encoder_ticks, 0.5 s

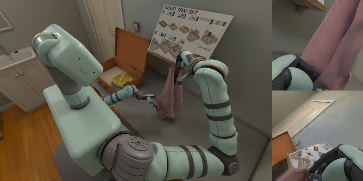R joints 55 45 -7 123 99 -81 34, 440 -84 502, 34 51 -79, 43 66 61, 0, tips 14 36 102, 19 48 105, 4 44 104. L joints 7 12 -25 116 66 -58 57, 377 -31 187, -16 -91 -37, -99 17 0, 0, tips 13 -32 105, 18 -43 106, 4 -44 106. Torso joints 328. Base. Camera 3 -339 836, 41 56 -72, 76 -64 -7
2672,2555,1971,3443,3173,1125,2440,0,14,36,102,19,48,105,4,44,104,2125,2188,1766,3371,2801,1387,2696,0,13,-32,105,18,-43,106,4,-44,106,328,0,0,2048

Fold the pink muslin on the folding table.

2672,2555,1971,3443,3173,1125,2441,0,14,48,97,17,36,100,4,41,103,2124,2188,1766,3371,2801,1388,2696,0,15,-59,96,16,-27,98,4,-33,101,328,0,0,2048
